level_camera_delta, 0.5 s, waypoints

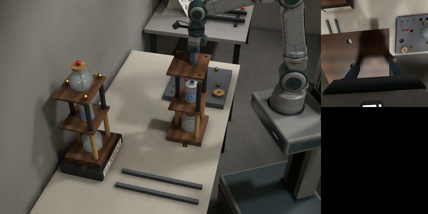R 129 928 1428, -1 100 -1, 27 1 96, 78. Base. Camera 1325, -1 64 77, 100 2 0

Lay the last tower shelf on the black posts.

R508536562500500499490 B500500500
